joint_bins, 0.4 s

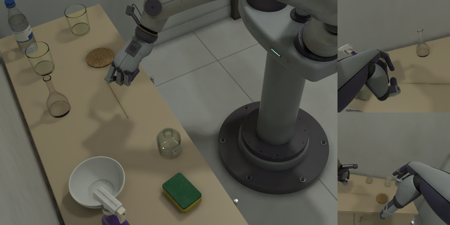R joints -14 -6 119 103 -19 -91, 463 -185 1105, 47 29 -84, 87 -30 39, 106, tips 16 -12 136, 28 115 137, 6 116 138, -18 116 134. L joints -16 49 64 124 -44 -107, 688 76 928, 14 -13 -98, -89 -45 -7, 3, tips 17 -33 112, 25 -69 114, 5 -36 98, -11 -31 88. Camera 906 966 1855, -23 -59 -77, -89 44 -7

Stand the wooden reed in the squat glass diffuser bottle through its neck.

128 128 128 128 128 128 255 128 128 128 128 128 128 128 128 128 128 128 128 139 164 86 171 126 39 8 128 128 128 128 128 128 128 128 128 128 128 128
